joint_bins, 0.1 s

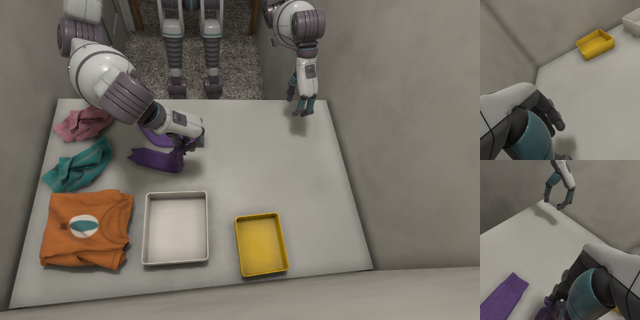R joints 45 19 -26 95 60 -97 -49, 650 -66 143, 0 -7 -100, 4 100 -7, 0, tips 20 46 154, 32 61 154, 6 62 153. L joints 6 19 6 131 11 -90 18, 510 320 113, 0 0 -100, -98 -21 0, 42, tips 21 -27 153, 30 -89 155, 6 -89 155. Torso joints 549. Base. Camera 1018 -44 822, -40 18 -90, 15 98 13

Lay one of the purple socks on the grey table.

126 130 128 135 127 126 133 0 128 128 128 128 128 128 128 128 128 128 128 128 128 128 128 128 89 128 128 128 128 128 128 128 128 128 128 128 128 128
